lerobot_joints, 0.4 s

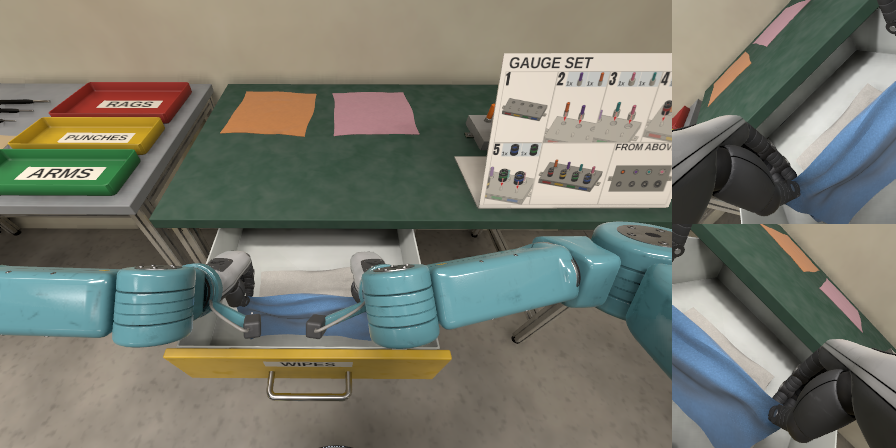R joints 74 24 -91 130 28 -103 97, 396 -44 854, 0 0 -100, 100 3 0, 0, tips 14 42 122, 18 56 124, 4 54 123. L joints 75 50 -92 141 26 -89 90, 398 156 854, 0 0 -100, -100 3 0, 0, tips 15 -43 123, 19 -57 125, 4 -57 124. Torso joints 259. Base. Head 0 49. Camera 166 0 1311, 66 0 -75, 0 -100 0
{"right_j1.pos": 74.4, "right_j2.pos": 24.0, "right_j3.pos": -91.4, "right_j4.pos": 129.9, "right_j5.pos": 28.1, "right_j6.pos": -102.5, "right_j7.pos": 97.1, "right_grip.pos": 0, "right_thumb_x.pos": 14.3, "right_thumb_y.pos": 42.3, "right_thumb_z.pos": 122.1, "right_index_x.pos": 18.0, "right_index_y.pos": 56.3, "right_index_z.pos": 124.2, "right_middle_x.pos": 4.3, "right_middle_y.pos": 54.4, "right_middle_z.pos": 123.3, "left_j1.pos": 74.7, "left_j2.pos": 50.3, "left_j3.pos": -92.0, "left_j4.pos": 141.1, "left_j5.pos": 26.3, "left_j6.pos": -88.9, "left_j7.pos": 90.0, "left_grip.pos": 0, "left_thumb_x.pos": 14.9, "left_thumb_y.pos": -42.7, "left_thumb_z.pos": 122.8, "left_index_x.pos": 18.7, "left_index_y.pos": -56.8, "left_index_z.pos": 124.6, "left_middle_x.pos": 4.2, "left_middle_y.pos": -56.9, "left_middle_z.pos": 123.9, "t1.pos": 259.0, "forward.pos": 0.0, "left.pos": 0.0, "turn_left.pos": 0.0, "pan.pos": 0.1, "tilt.pos": 48.8}

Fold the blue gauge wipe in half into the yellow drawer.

{"right_j1.pos": 72.8, "right_j2.pos": 24.3, "right_j3.pos": -94.5, "right_j4.pos": 127.5, "right_j5.pos": 24.9, "right_j6.pos": -99.3, "right_j7.pos": 97.7, "right_grip.pos": 1, "right_thumb_x.pos": 18.6, "right_thumb_y.pos": 62.7, "right_thumb_z.pos": 112.4, "right_index_x.pos": 19.5, "right_index_y.pos": 40.5, "right_index_z.pos": 117.2, "right_middle_x.pos": 4.9, "right_middle_y.pos": 50.2, "right_middle_z.pos": 121.2, "left_j1.pos": 71.8, "left_j2.pos": 49.9, "left_j3.pos": -94.2, "left_j4.pos": 138.3, "left_j5.pos": 22.0, "left_j6.pos": -86.1, "left_j7.pos": 90.3, "left_grip.pos": 0, "left_thumb_x.pos": 18.5, "left_thumb_y.pos": -64.6, "left_thumb_z.pos": 112.2, "left_index_x.pos": 20.0, "left_index_y.pos": -40.3, "left_index_z.pos": 117.5, "left_middle_x.pos": 4.7, "left_middle_y.pos": -50.8, "left_middle_z.pos": 120.9, "t1.pos": 260.5, "forward.pos": 0.0, "left.pos": -0.1, "turn_left.pos": 0.0, "pan.pos": 0.0, "tilt.pos": 48.8}
